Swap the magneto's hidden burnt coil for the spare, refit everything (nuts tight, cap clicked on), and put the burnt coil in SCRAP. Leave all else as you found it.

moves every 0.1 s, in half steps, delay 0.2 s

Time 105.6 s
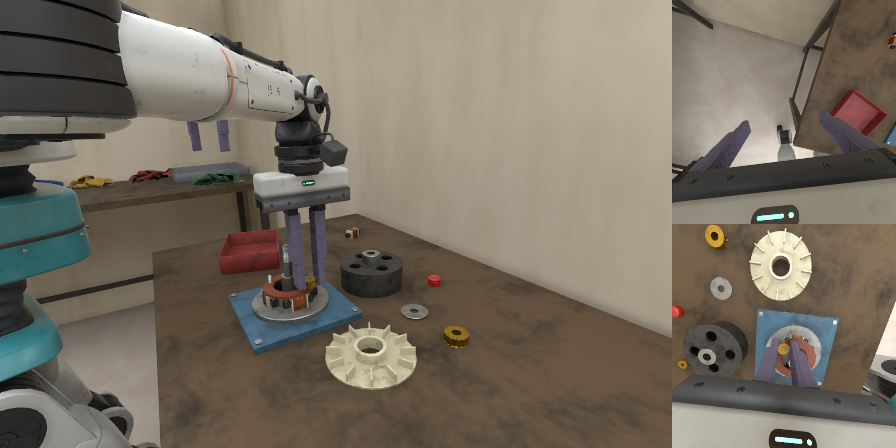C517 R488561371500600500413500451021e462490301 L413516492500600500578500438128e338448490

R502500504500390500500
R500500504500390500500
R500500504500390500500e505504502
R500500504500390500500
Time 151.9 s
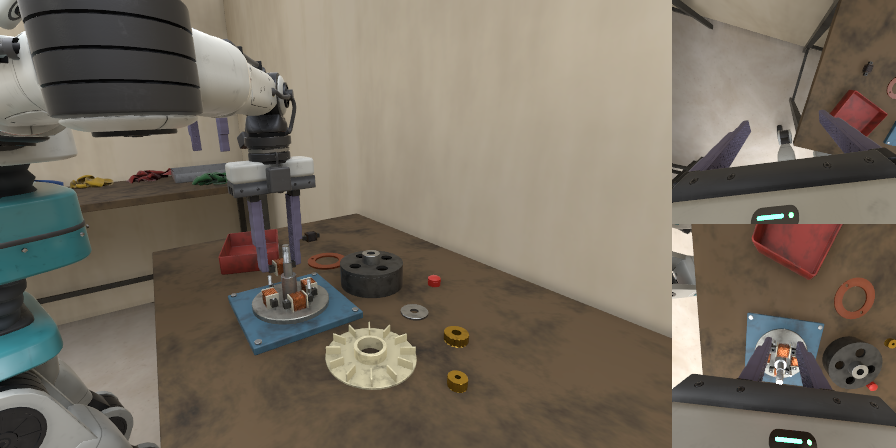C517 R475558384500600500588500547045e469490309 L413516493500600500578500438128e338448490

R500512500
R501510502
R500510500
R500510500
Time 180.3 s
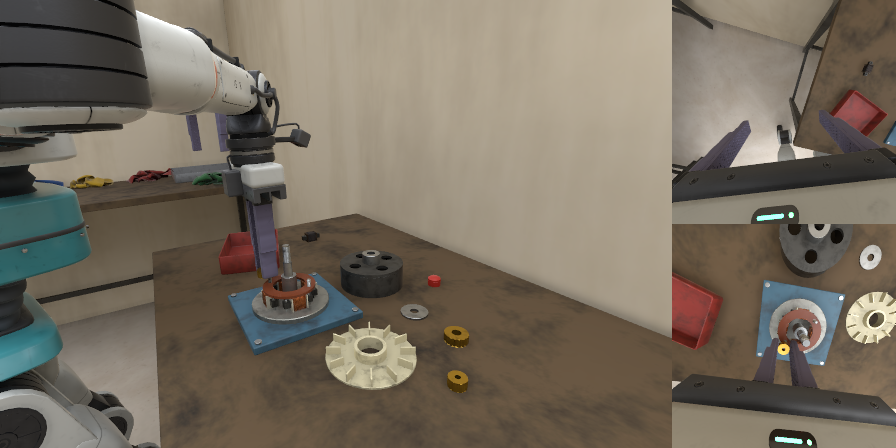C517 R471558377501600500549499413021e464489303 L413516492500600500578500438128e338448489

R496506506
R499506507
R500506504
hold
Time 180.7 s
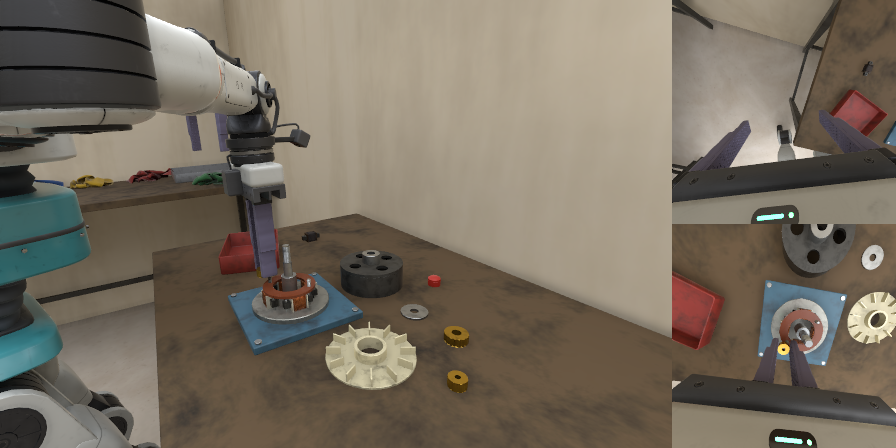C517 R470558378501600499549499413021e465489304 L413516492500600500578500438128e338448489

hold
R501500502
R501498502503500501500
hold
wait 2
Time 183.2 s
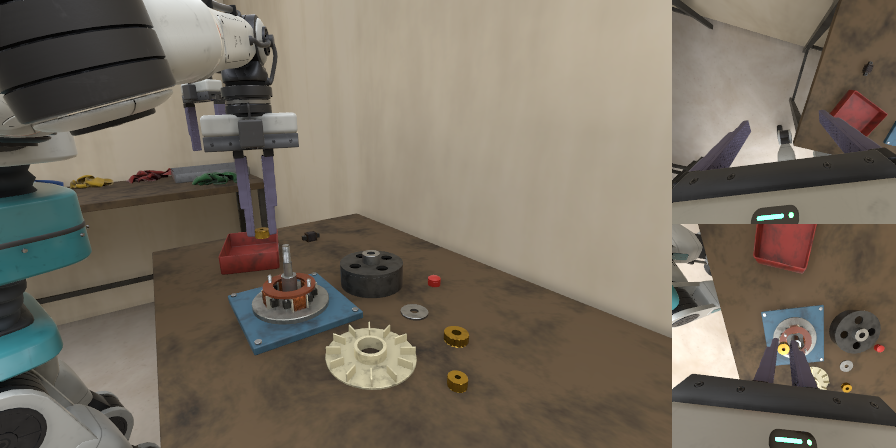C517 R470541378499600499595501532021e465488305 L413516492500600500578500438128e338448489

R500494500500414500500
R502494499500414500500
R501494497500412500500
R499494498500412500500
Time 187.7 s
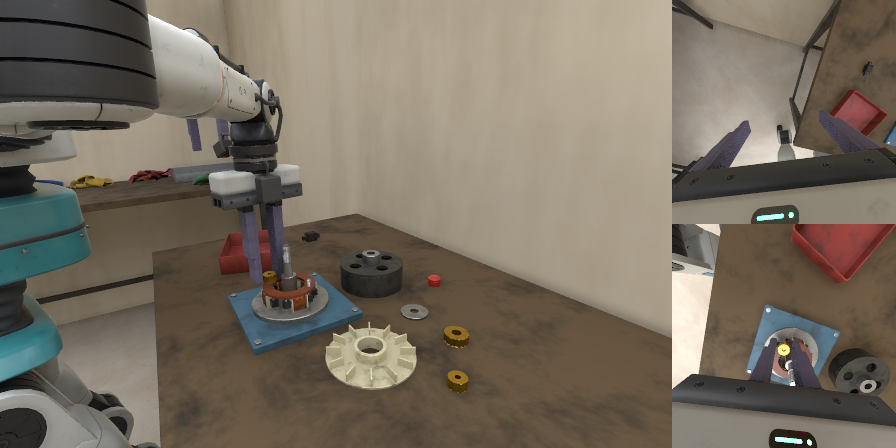C517 R471560378500600499577501564028e464488304 L413516493500600500578500438128e338448489

R500500496500392500500
R501500497500392500500
R501500497500398500472
R501500497500436500500
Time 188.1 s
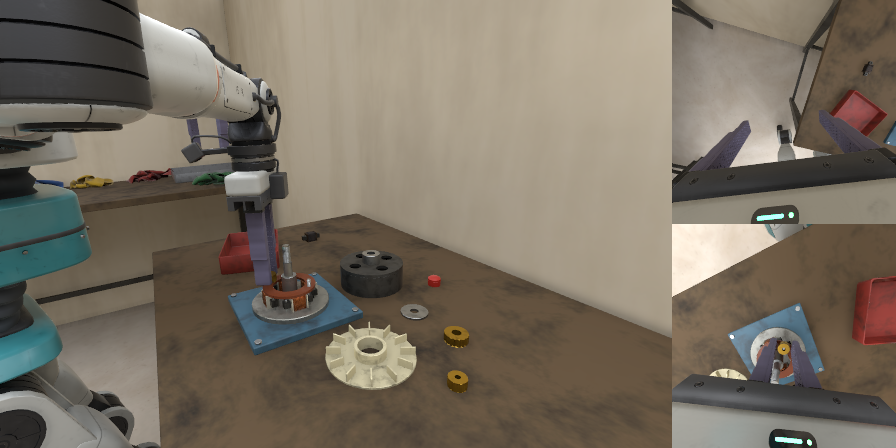C517 R471560377500600499495501600028e464488303 L413516492500600500578500438128e338449489

R500500500500484500500
R499500503500542500500
R499500503500588500500e504508503 Le501500502
R500500504500608500500
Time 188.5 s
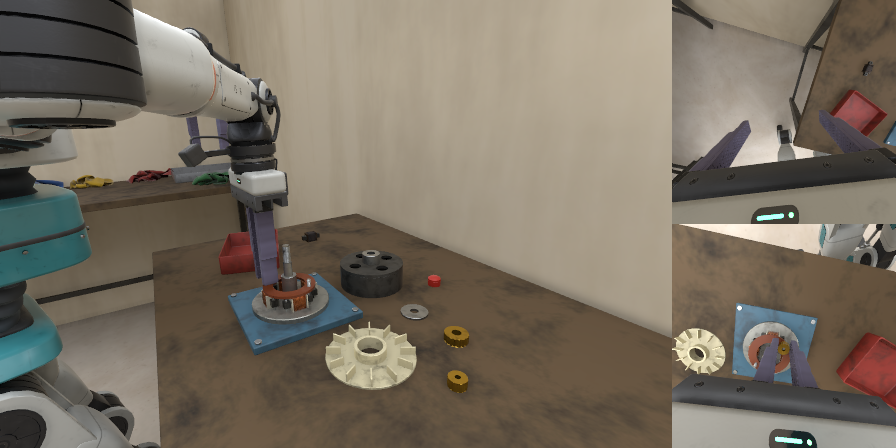C517 R471560377501600499450501587021e463488302 L413516492500600500578500438128e338449489

R500500504500610500500
R502500504500610500500
R502500504500610500500
R502500504500610500500
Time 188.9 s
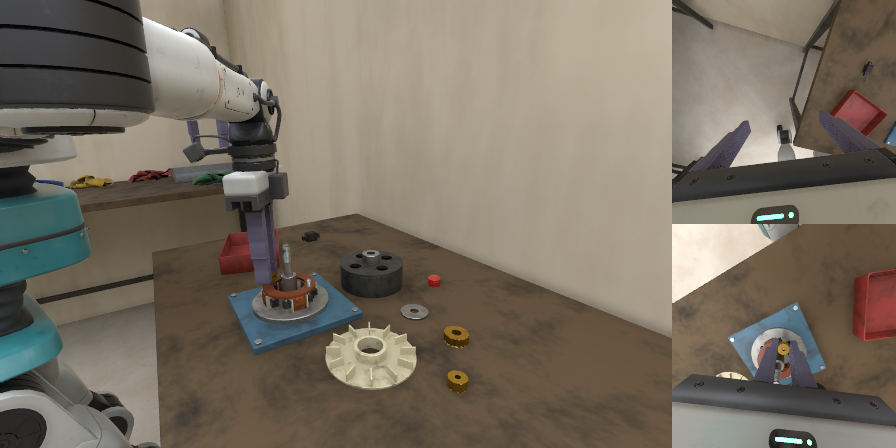C517 R471560377500600499521501598021e464489303 L413516492500600500578500438128e338449490

R503500501500602500510
R501500502500562500507
R500500500500514500500
R499500498500456500500
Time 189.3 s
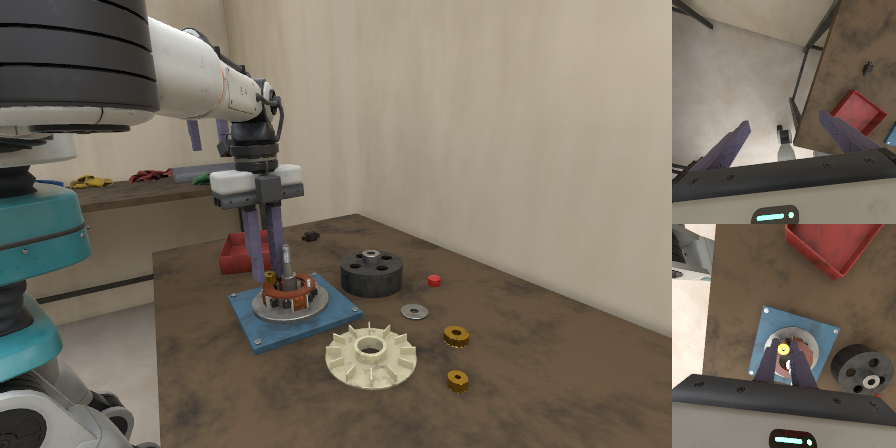C517 R471560378499600500585501552021e464489304 L413516493500600500578500438128e338449490

R498500496500412500500
R498500496500394500500
R498500496500392500500
R498500496500392500500e496506497 Le501500502
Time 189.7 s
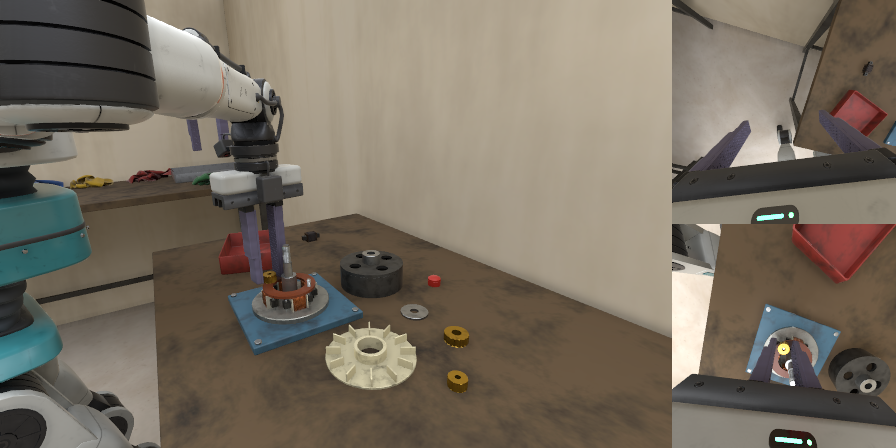C517 R471560378499600499570501571028e464488304 L413516492500600500578500438128e338449490

R499500498500390500500
R501500497502390499500
R500500496500398500472
R501500497500436500500
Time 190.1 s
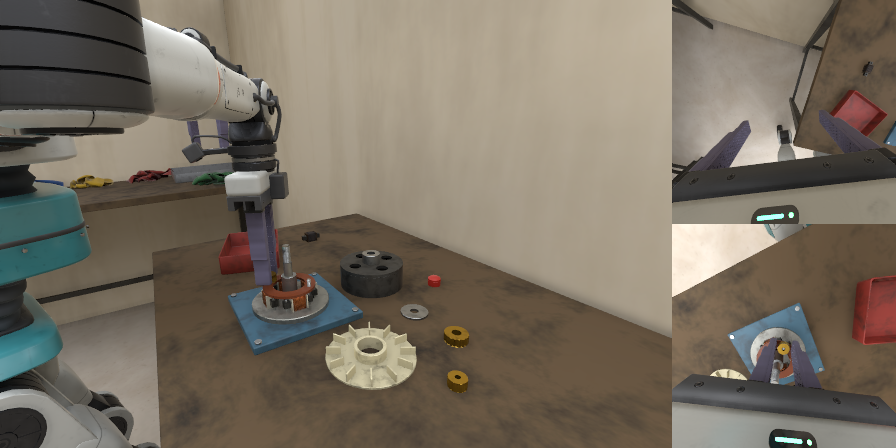C517 R471560377500600499495501600028e464489303 L413516493500600500578500438128e338449490

R500500500500484500500
R501500502500542500500
R499500503500588500500
R500500504500608500500
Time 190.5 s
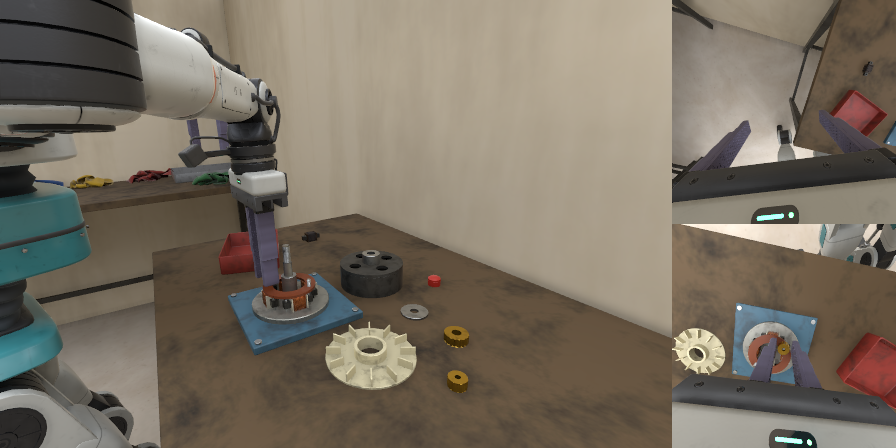C517 R471560377501600500450501587028e463488302 L413516493500600500578500438128e338449490

R500500504500610500500
R502500504500610500500
R502500504500610500500
R502500504500610500500
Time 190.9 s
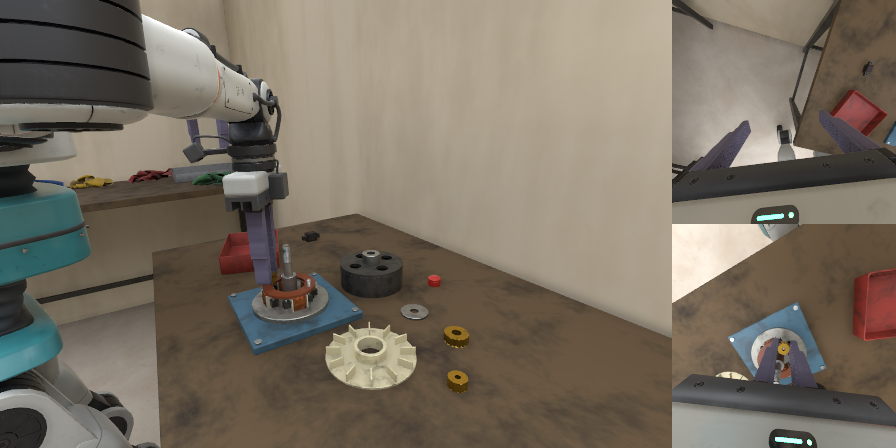C517 R471560377500600499511501599021e464488303 L413516493500600500578500438128e338449490

R501500502500602500510
R501500502500562500507
R500500500500514500500
R497500499500456500500e501504497
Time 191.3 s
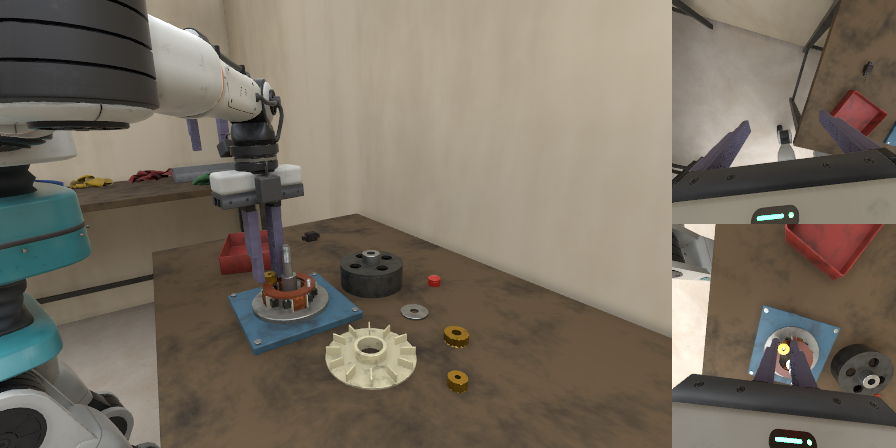C517 R471560378500600499585501552021e465488304 L413516493500600500578500438128e338449490

R496500497500412500500
R498500496500394500500
R500500496500392500500
R500500496500392500500
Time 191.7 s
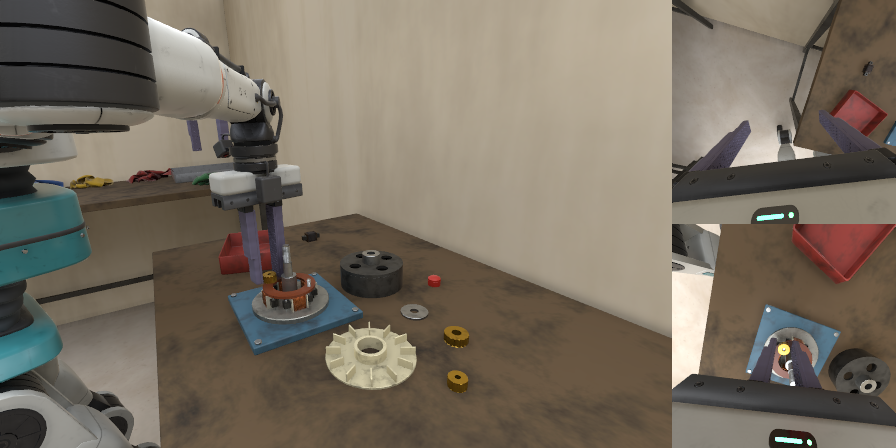C517 R471560378500600499570501571028e464489304 L413516493500600500578500438128e338449490

R498500496500390500500
R501500497500390500500e496506497 Le500498500
R501500497500398500472
R502500499500436500500
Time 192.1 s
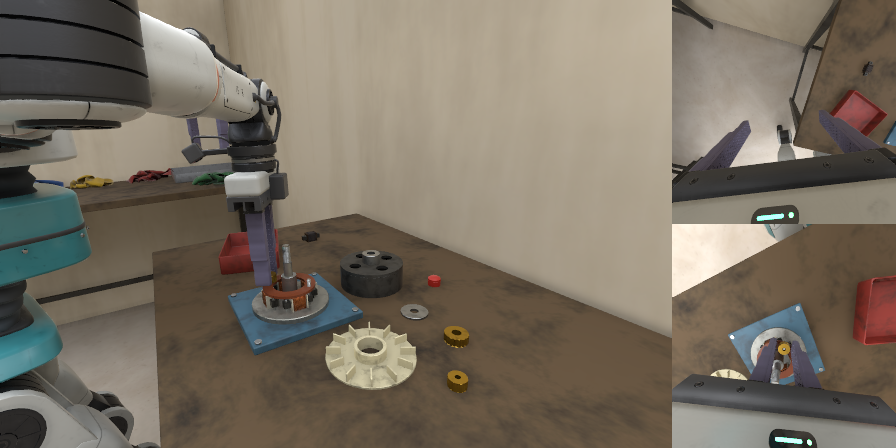C517 R471560377500600499495501600028e464488303 L413516492500600500578500438128e338449490

R499500498500476500500
hold
hold
hold
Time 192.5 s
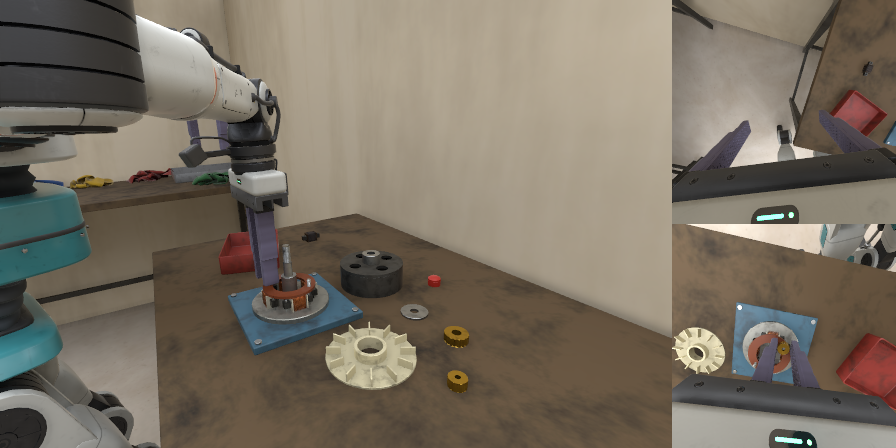C517 R471560377501600499448501585021e463489302 L413516492500600500578500438128e338449490

hold
R499500503500548500500
R499500503500594500500
R499500503500608500500
R500500504500608500500
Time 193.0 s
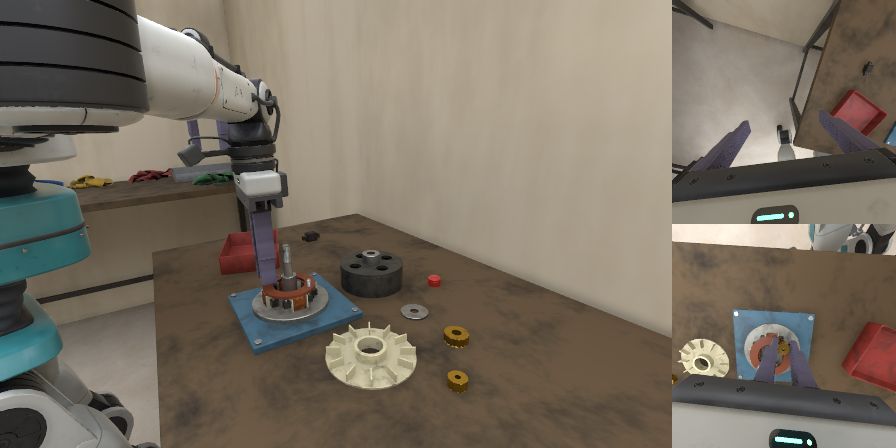C517 R471560377501600499470501595021e463489303 L413516492500600500578500438128e338449490

R500500504500610500500
R502500504500610500500
R502500504500610500500
R501500502500602500510
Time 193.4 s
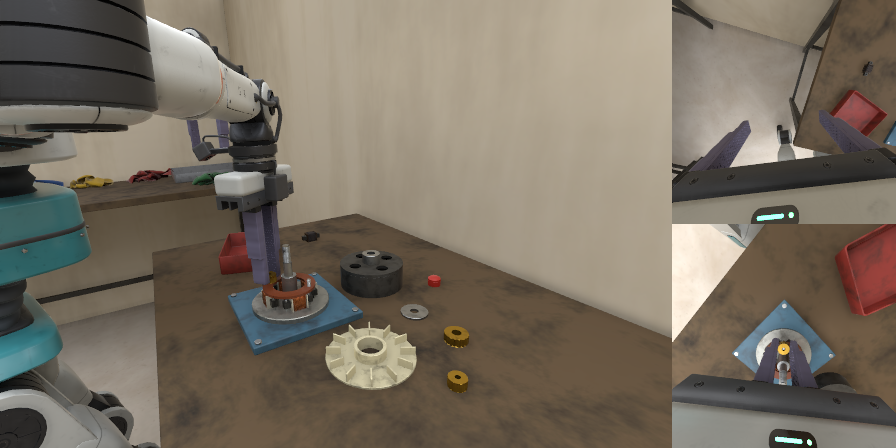C517 R471560378500600499550501587021e464488304 L413516492500600500578500438128e338449490

R501500502500564500507
R500500500500514500500
R499500498502456499500
R498500496500412500500
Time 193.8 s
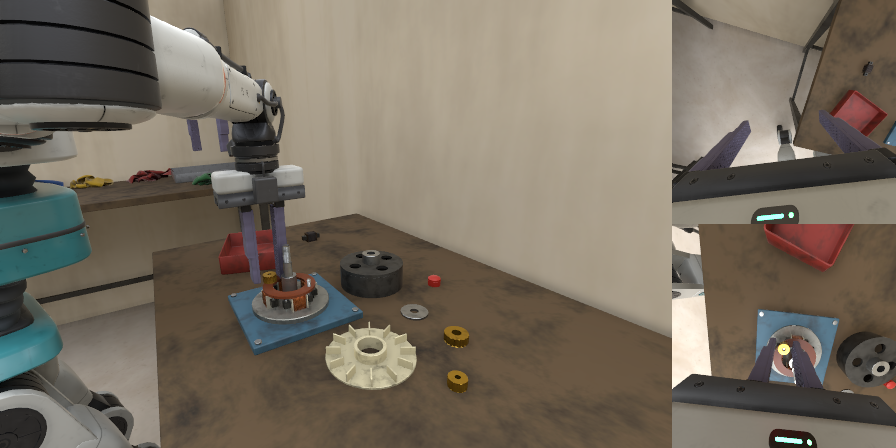C517 R471560378499600499590501544031e465488304 L413516492500600500578500438128e338449490

R498500496500394500500e499506498
R499500498500392500500 Le501496497
R498500496500392500500
R498500496500390500500e497500495
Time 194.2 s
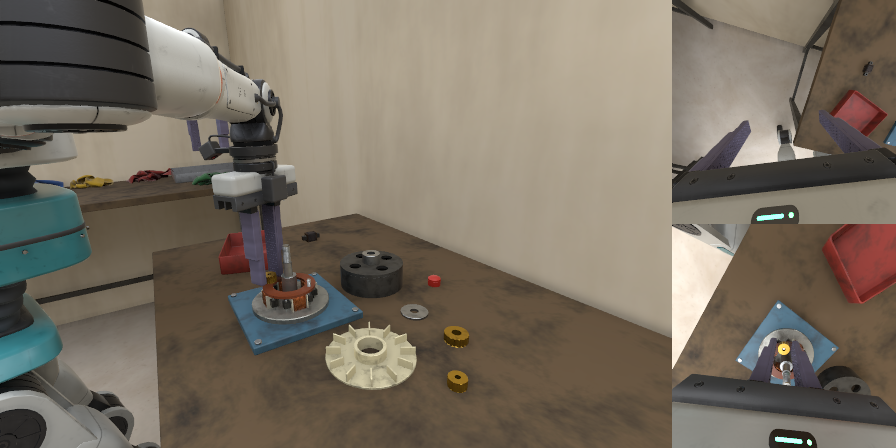C517 R471560378500600499545501589028e464489303 L413516492500600500578500438128e338449490

R501500497500390500500
R501500497500398500472
R501500497500436500500
R502500499500484500500
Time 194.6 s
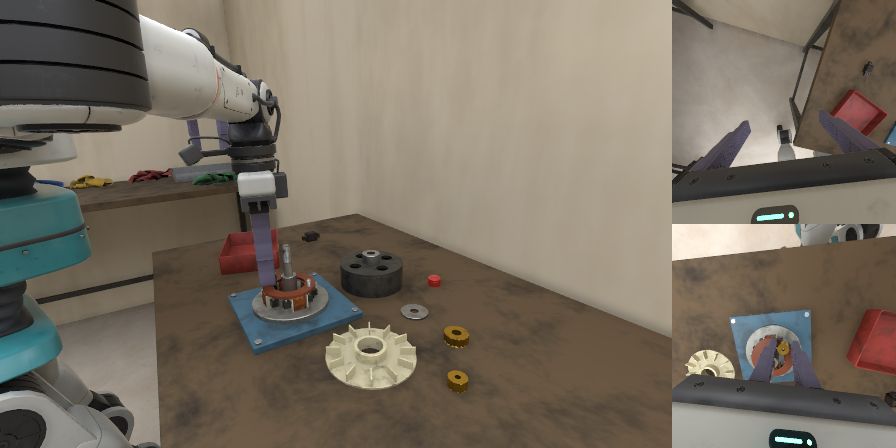C517 R471560377500600499465501594028e464489303 L413516493500600500578500438128e338449489

R501500502500542500500
R500500504500588500500
R500500504500608500500
R500500504502610499500
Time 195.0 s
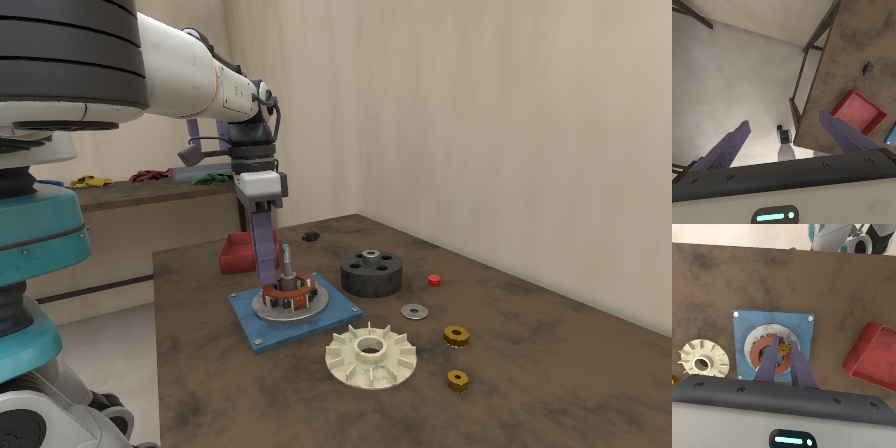C517 R471560377500600499469501595021e464488303 L413516492500600500578500438128e338448489

R502500504500610500500
R502500504500610500500
R504500503500610500500e501508502 Le501500502
R503500501500602500510
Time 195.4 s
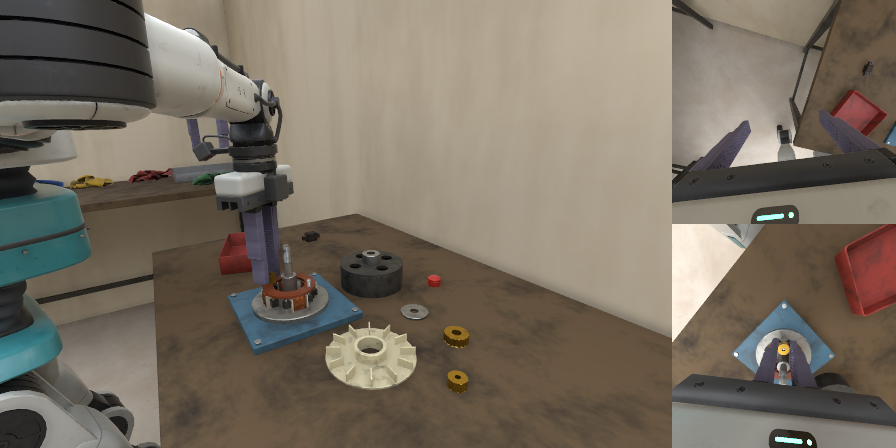C517 R471560378500600499541501591021e464488303 L413516493500600500578500438128e338448489

R502500499500564500507
R500500500500514500500
R499500498500456500500
R496498497500412500500
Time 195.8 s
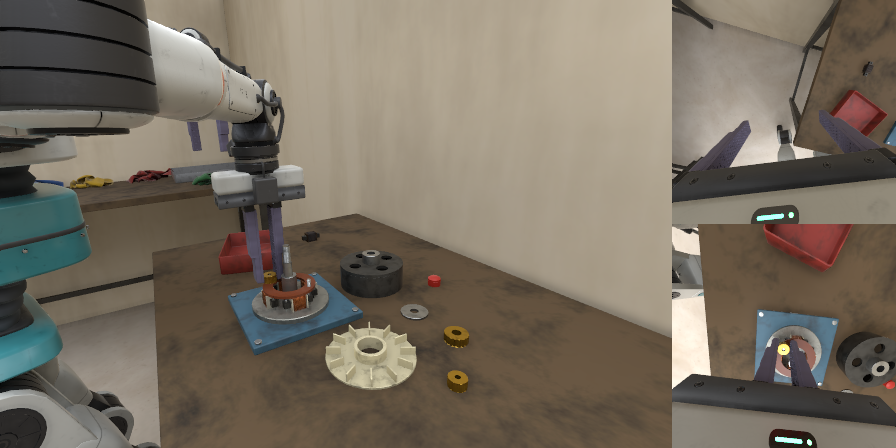C517 R471560378499600500590501544026e464489304 L413516493500600500578500438128e338448489

R496500497500394500500
R498500496500390500500
R500500496500390500500
R500500496500392500500
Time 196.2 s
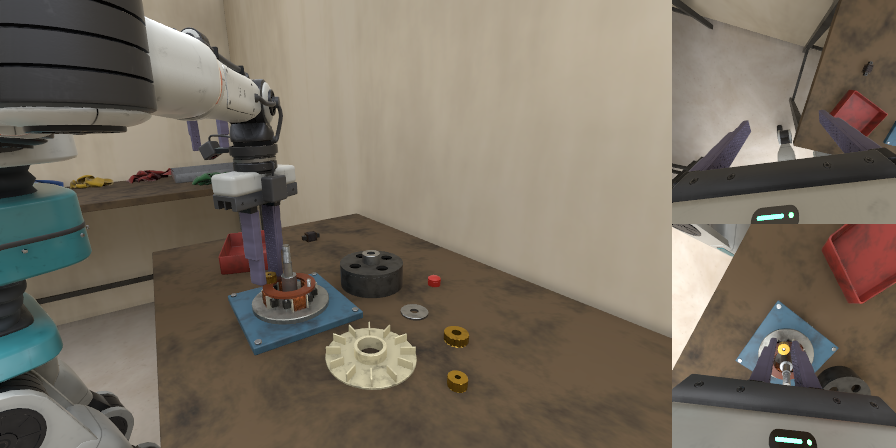C517 R471560378499600499545501589028e464489303 L413516492500600500578500438128e338448489

R501500497500392500500
R501500497500398500472
R499500498500436500500
R500500500500484500500
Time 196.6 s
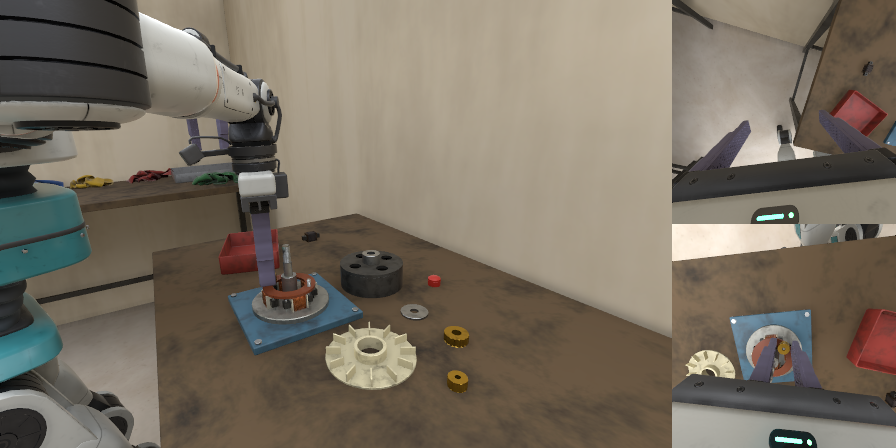C517 R471560377500600499466501594028e464488303 L413516492500600500578500438128e338448489

R501500502502542499500
R499500503500588500500e501508502 Le500498500
R499500503500606500500
R500500504500610500500
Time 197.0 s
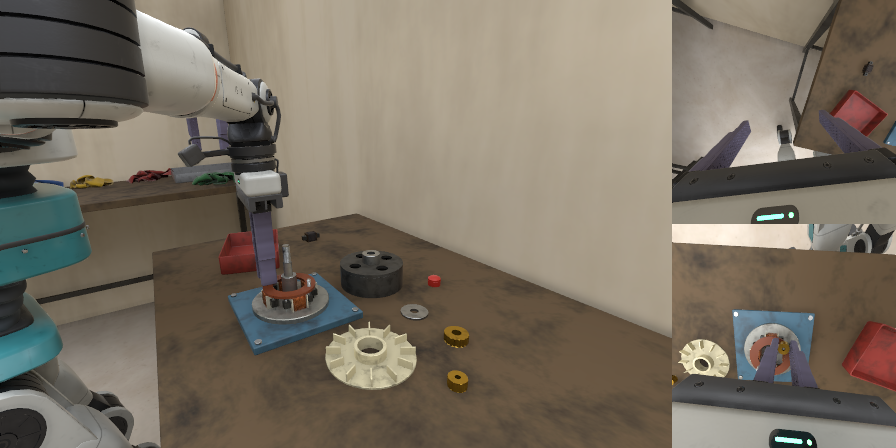C517 R471560377500600499470501595021e463488303 L413516493500600500578500438128e338448489

R500500504500610500500
R502500504500610500500
R502500504500610500500
R501500502500602500510
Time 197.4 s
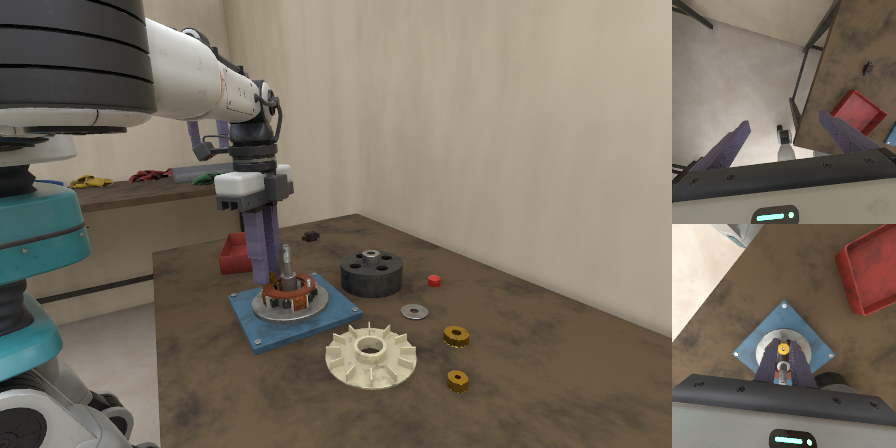C517 R471560378500600499550501587020e464489303 L413516492500600500578500438128e338448489

R501500502500562500508
R500500500500514500500
R497500499500456500500
R496500497500412500500
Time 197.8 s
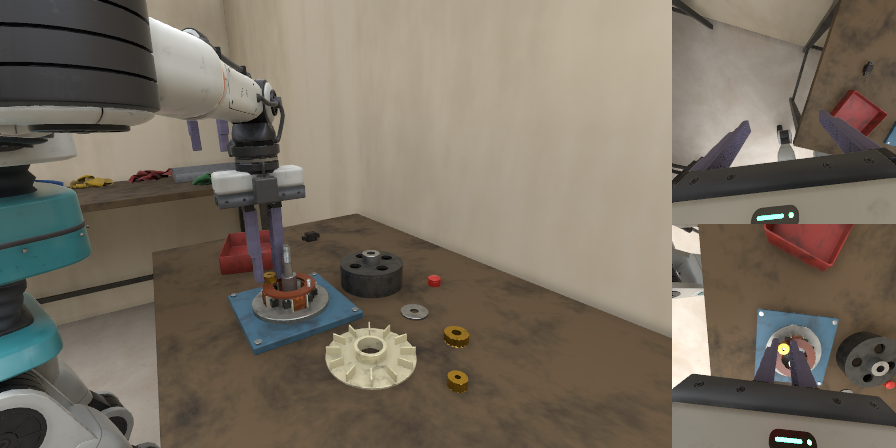C517 R471560378499600500589501545020e465489304 L413516492500600500578500438128e338448489

R498500496500394500500
R498500496500392500500
R501500497500392500500
R501500497500390500500e497504495
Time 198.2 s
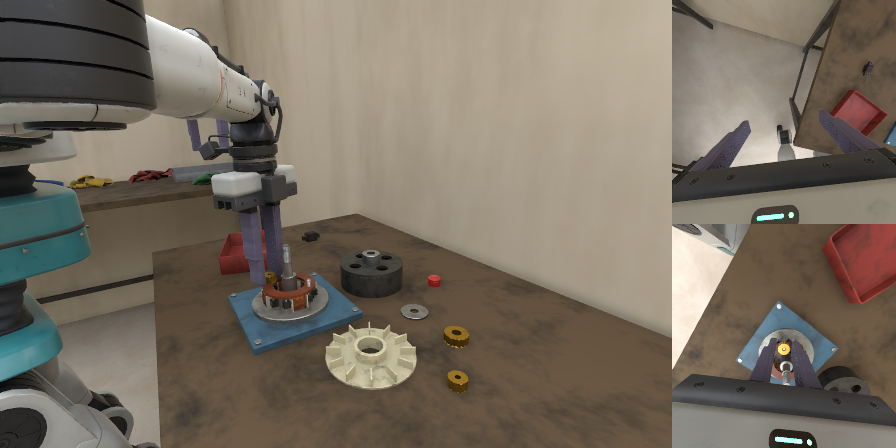C517 R471560378500600499545501589028e464488304 L413516492500600500578500438128e338448489

R500500496500390500500
R500500496500398500472
R501500497500436500500
hold
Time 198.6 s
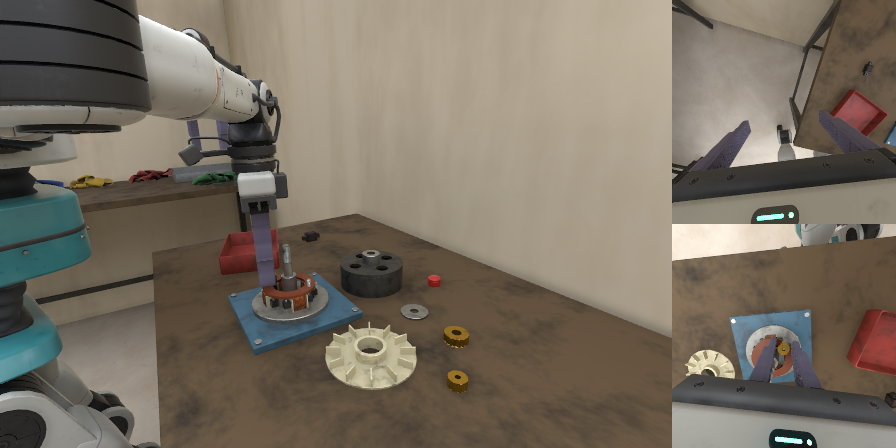C517 R471560377500600499465501594028e464489303 L413516493500600500578500438128e338449489

R501500502500496500500
hold
hold
hold
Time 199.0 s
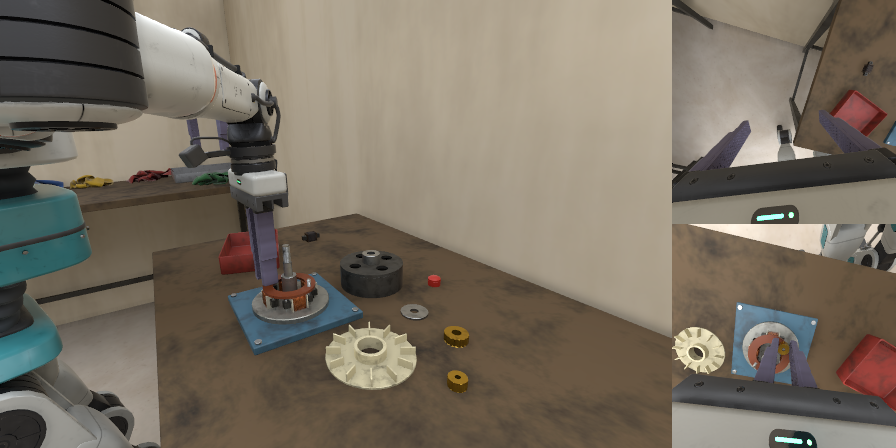C517 R471560377500600499448501585020e463488303 L413516492500600500578500438128e338449489

hold
R501500502500548500500
R500500504500594500500
R500500504500608500500
R502500504500610500500
R502500504500610500500
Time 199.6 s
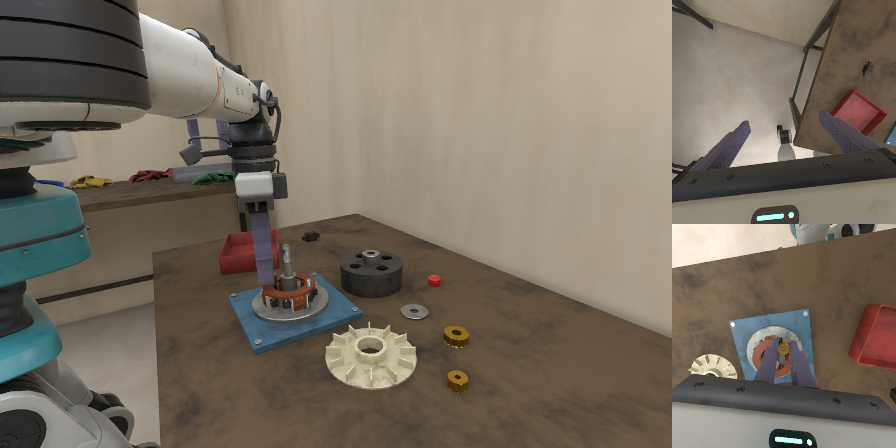C517 R470560377500600499490501599020e464488303 L413516492500600500578500438128e338449489

R502500504499610498500
R504500503499610498500
R503500501500602500510e500506500 Le501500502
R502500499500564500508
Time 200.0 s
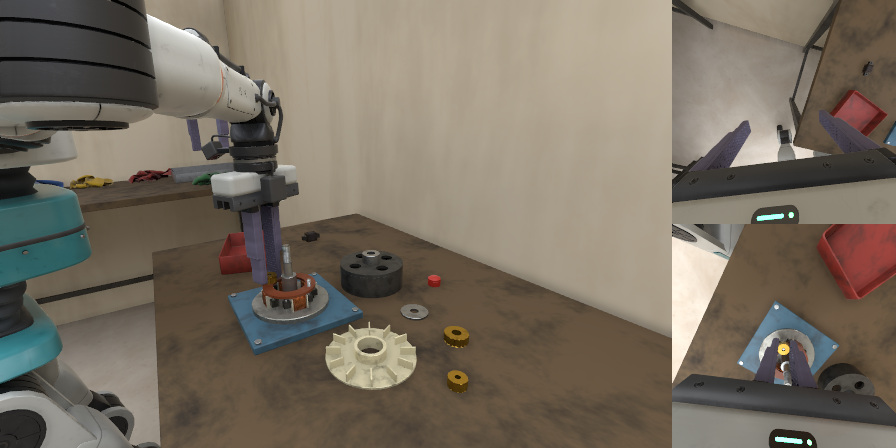C517 R471560378500600499567501574020e464488304 L413516492500600500578500438128e338449489

R500500500500514500500
R499500498500456500500
R498500496500412500500
R498500496500394500500
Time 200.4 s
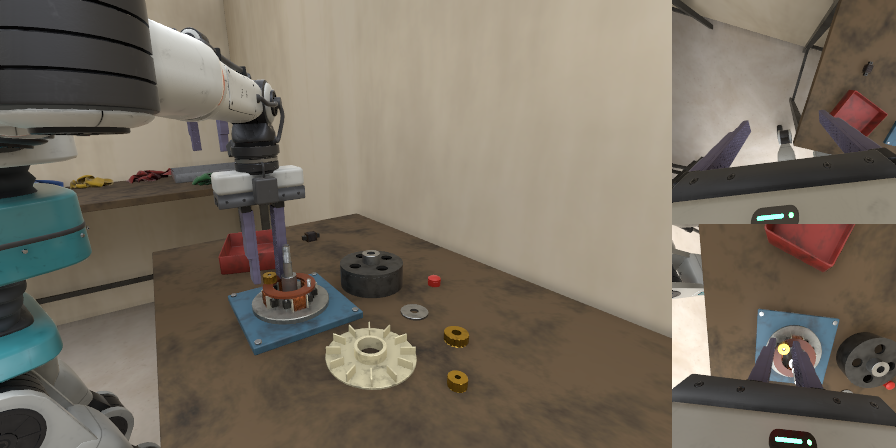C517 R471560378499600500587501550029e465489304 L413516492500600500578500438128e338449490

R498500496500390500500
R498500496500390500500
R499500498500392500500
R501500497500392500500
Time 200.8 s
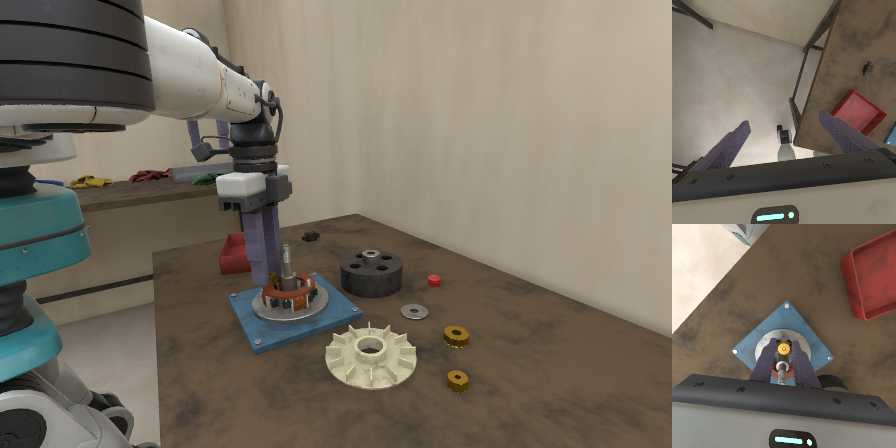C517 R471560377500600499525501597028e464488303 L413516492500600500578500438128e338449490

R501500497500398500472
R501500497502436499500e497504495
R500500500502484499500
R498500501500542500500
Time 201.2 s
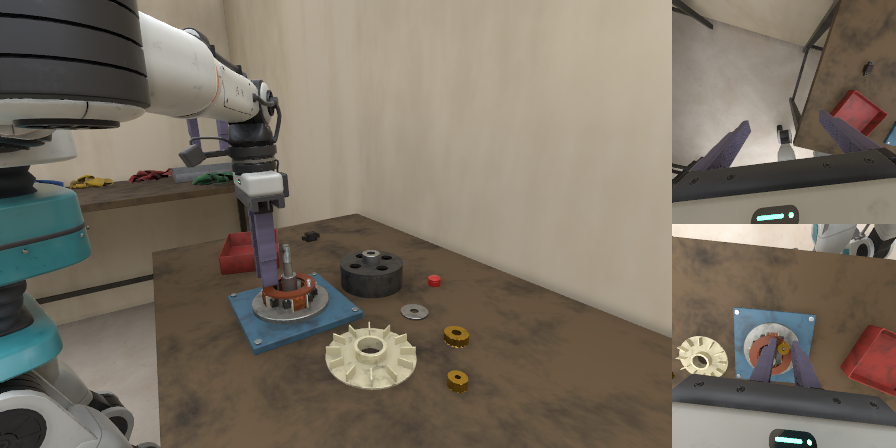C517 R471560377500600499452501588028e464488303 L413516493500600500578500438128e338449490

R499500503500588500500
R499500503500606500500
R500500504500610500500
R500500504500610500500
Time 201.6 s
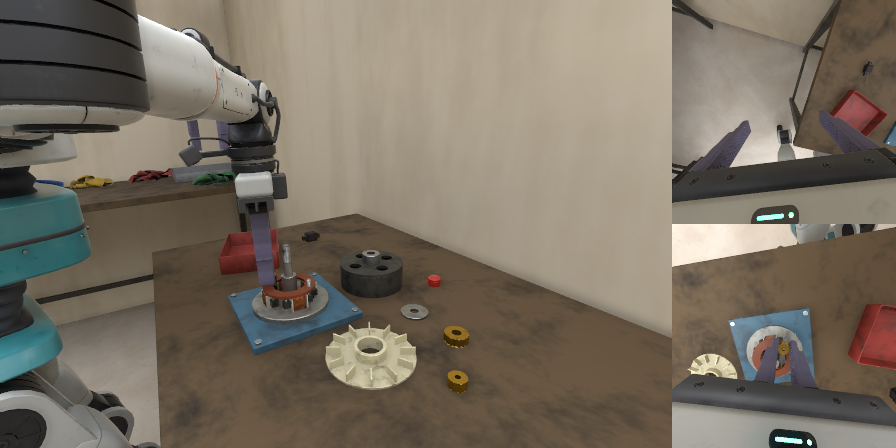C517 R471561377501600499490501599020e464489303 L413516493500600500578500438128e338449490

R502500504500610500500
R502500504500610500500
R501500502500602500510
R501500502500564500509
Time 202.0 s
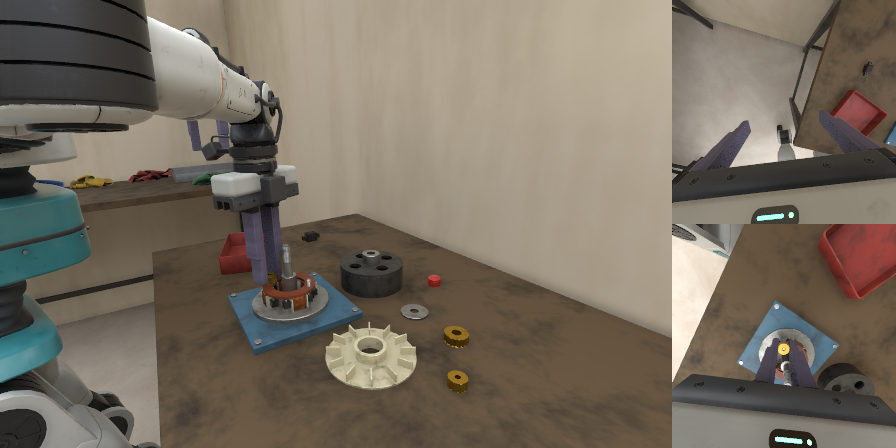C517 R471561378500600499567501574020e464488304 L413516492500600500578500438128e338449489

R500500500500514500500
R499500498500456500500
R498500496500412500500
R498500496500394500500e496506496 Le501500502
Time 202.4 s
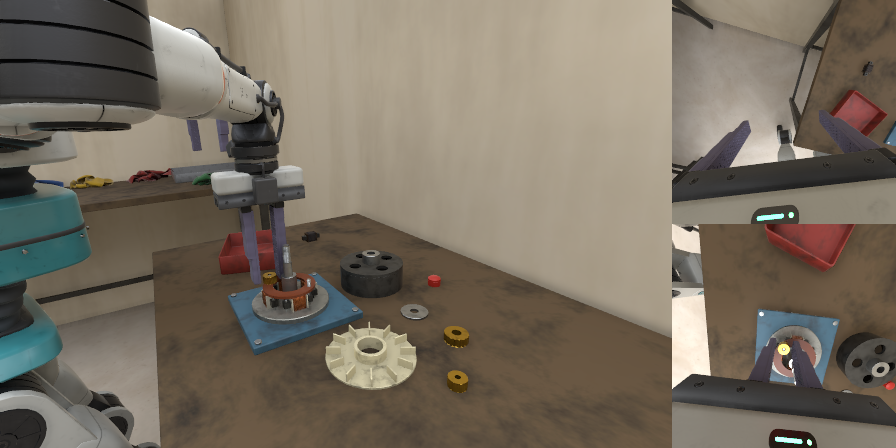C517 R471561378500600499587501550029e465488304 L413516493500600500578500438128e338449489

R499498498500392500500
R499498498500390500500
R497502495500390500500
R500500496500392500500
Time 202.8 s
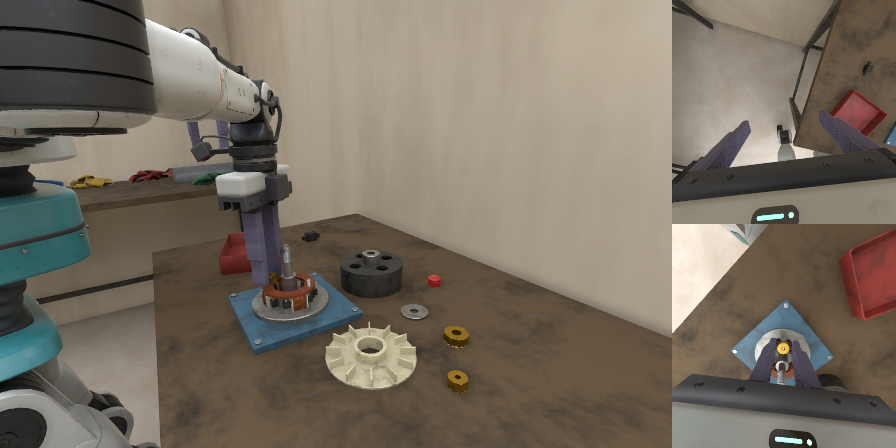C517 R471560378500600499526501597029e464489303 L413516493500600500578500438128e338449490

R501500497500400500471
R502500499500436500500
R500500500500484500500
R501500502500542500500
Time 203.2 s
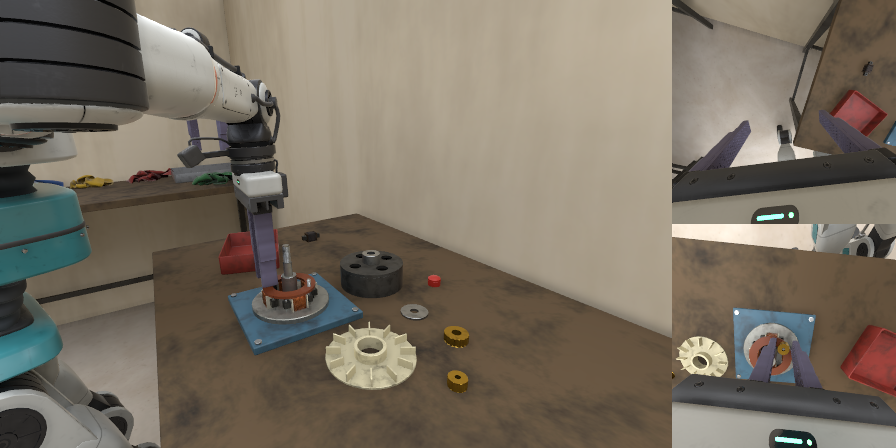C517 R471561377501600499452501588029e463488303 L413516493500600500578500438128e338449490

R499500503500586500500
R500500504500606500500
R500500504500610500500
R502500504500610500500
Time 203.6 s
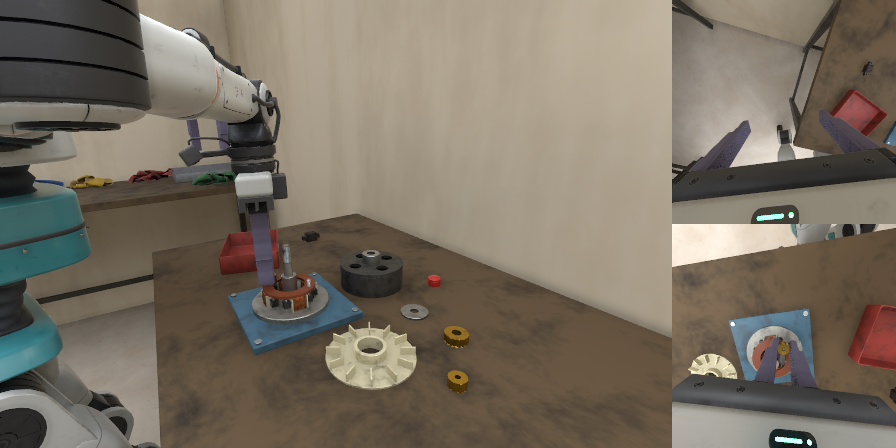C517 R471561377500600499490501599020e464488303 L413516493500600500578500438128e338449490

R502500504500610500500
R504500503500610500500e500506500 Le498500501
R503500501500602500510
R503500501500564500509
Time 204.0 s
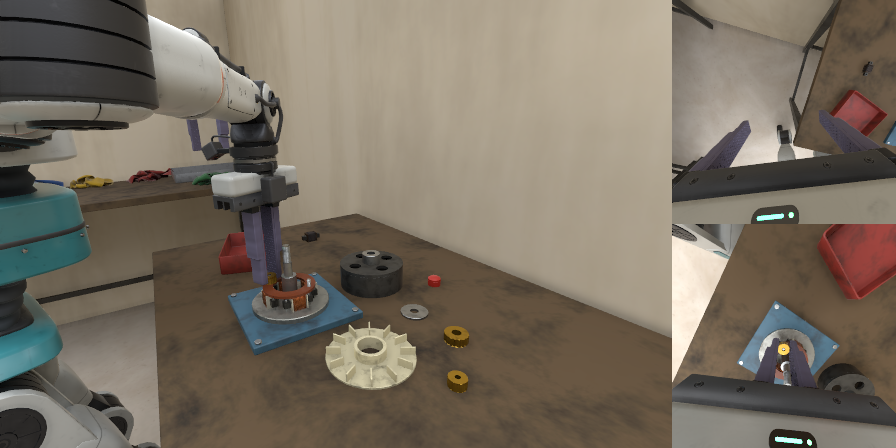C517 R471561378499600499567501574020e465488304 L413516493500600500578500438128e338449490

R500500500500514500500
R499500498500456500500
R496500497500412500500
R496500497500394500500
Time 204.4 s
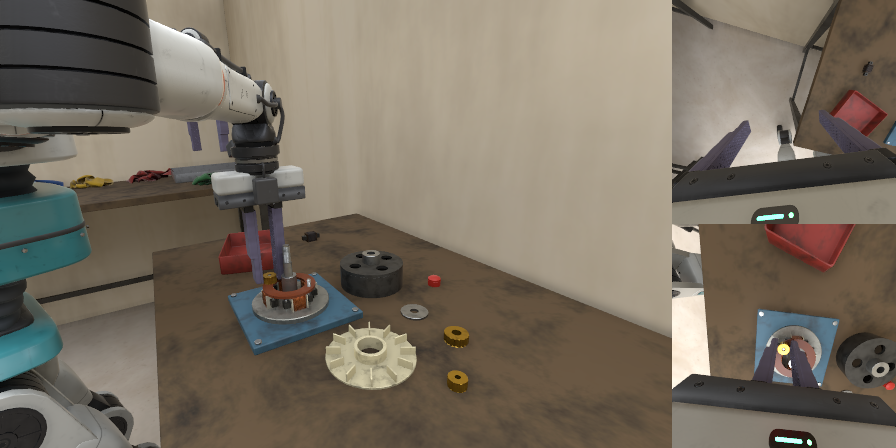C517 R471561378499600500587501550030e465489304 L413516493500600500578500438128e338449490

R498500496500392500500
R500500496500392500500
R501500497500390500500
R499500498500390500500
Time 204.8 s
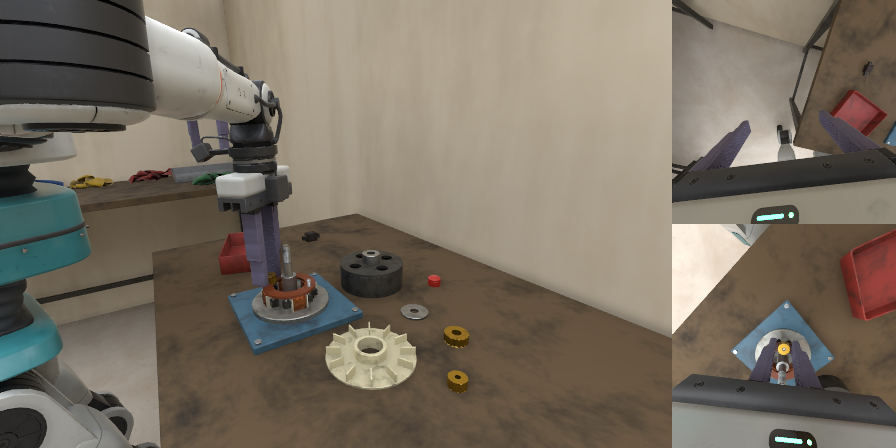C517 R471561377500600499526501597029e464488303 L413516493500600500578500438128e338449490

R499500498500398500471e496502493
R501498497500436500500 Le500494496
R501500497500478500500
R500500500
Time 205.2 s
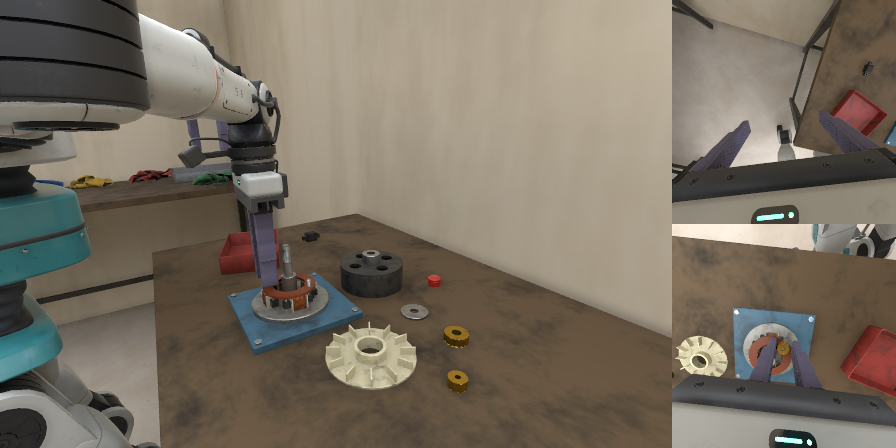C517 R471561377501600499452501588029e464488303 L413516492500600500578500438128e338449490

R500500500500500500500
hold
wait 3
R499500503500546500500
R499500503500592500500
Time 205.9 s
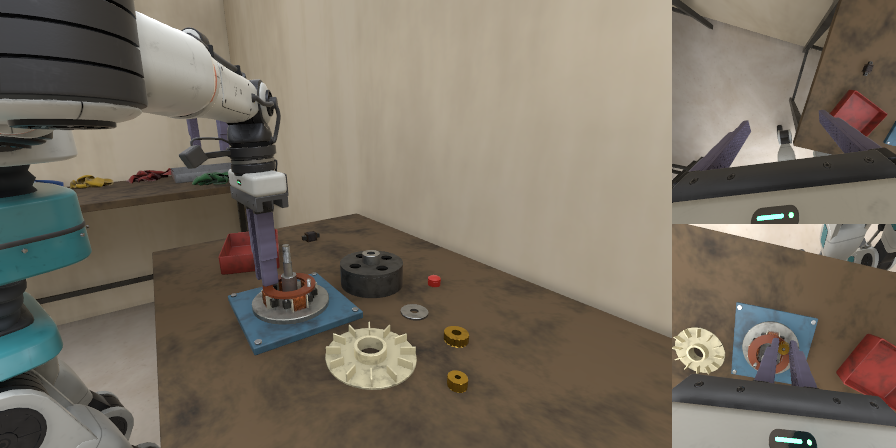C517 R471561377501600499448501585020e463488303 L413516492500600500578500438128e338448489

R500500504500608500500e503506501
R500500504500610500500
R502500504500610500500
R502500504500610500500
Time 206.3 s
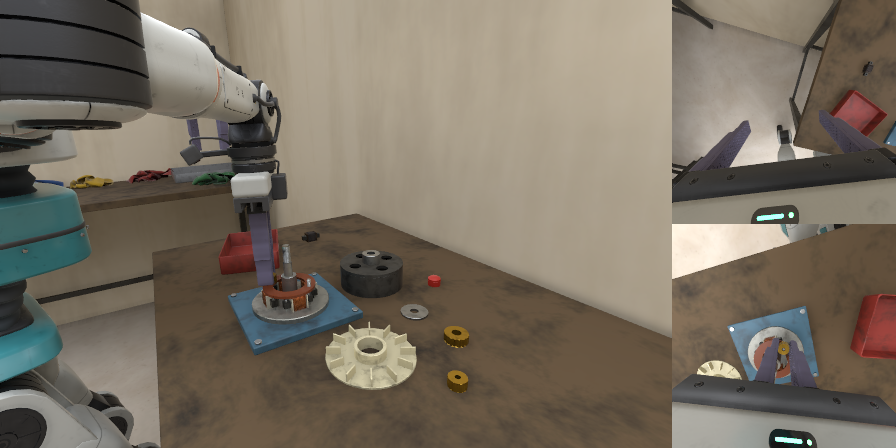C517 R471561377500600499500501600020e464488303 L413516493500600500578500438128e338448489

R502500504500610500500
R503500501500602500510
R501500502500564500509
R500500500500514500500
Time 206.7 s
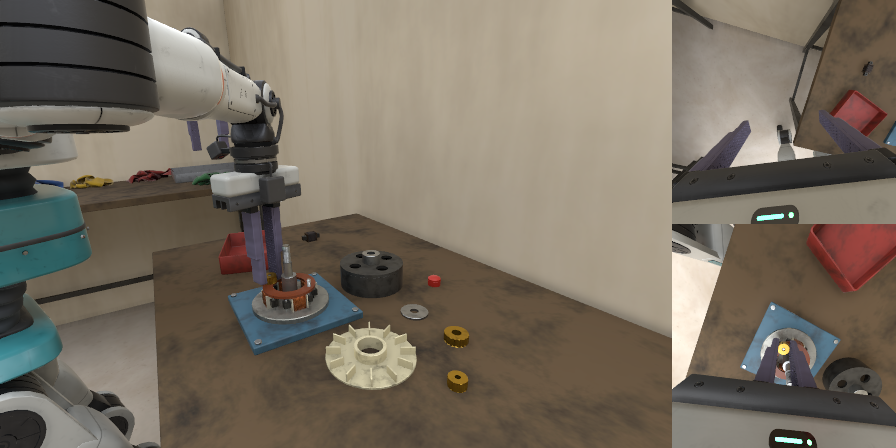C517 R471561378499600499574501567020e465489304 L413516492500600500578500438128e338449489

R499500498500456500500
R498500496500412500500
R498500496500394500500
R498500496500392500500
